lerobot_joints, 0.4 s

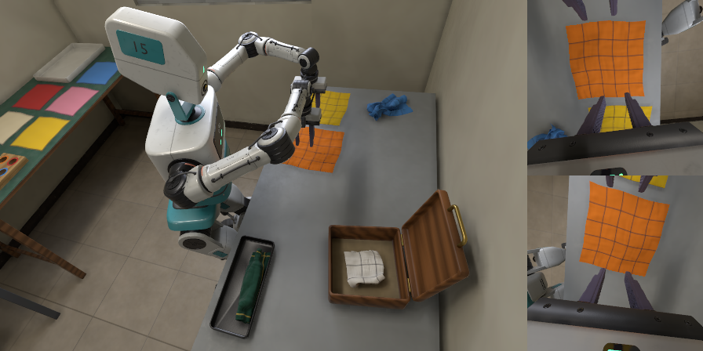R joints 108 -5 -103 73 112 -82 2, 441 89 133, 0 0 -100, 95 -30 0, 45. L joints 101 49 -95 95 97 -93 -62, 489 262 138, 0 0 -100, -95 30 0, 45. Torso joints 311. Base. Camera 380 -800 1052, -9 63 -77, 99 -3 -15
{"right_j1.pos": 108.1, "right_j2.pos": -5.3, "right_j3.pos": -103.1, "right_j4.pos": 72.7, "right_j5.pos": 111.8, "right_j6.pos": -81.9, "right_j7.pos": 1.8, "right_grip.pos": 35, "left_j1.pos": 101.2, "left_j2.pos": 49.1, "left_j3.pos": -94.6, "left_j4.pos": 94.7, "left_j5.pos": 97.5, "left_j6.pos": -93.1, "left_j7.pos": -61.7, "left_grip.pos": 35, "t1.pos": 311.3, "forward.pos": 0.0, "left.pos": 0.0, "turn_left.pos": 0.0}

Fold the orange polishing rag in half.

{"right_j1.pos": 103.6, "right_j2.pos": -6.3, "right_j3.pos": -107.7, "right_j4.pos": 73.4, "right_j5.pos": 109.0, "right_j6.pos": -76.2, "right_j7.pos": 5.9, "right_grip.pos": 35, "left_j1.pos": 95.9, "left_j2.pos": 47.3, "left_j3.pos": -97.8, "left_j4.pos": 92.4, "left_j5.pos": 93.8, "left_j6.pos": -86.2, "left_j7.pos": -65.9, "left_grip.pos": 35, "t1.pos": 312.2, "forward.pos": 0.0, "left.pos": 0.0, "turn_left.pos": 0.0}
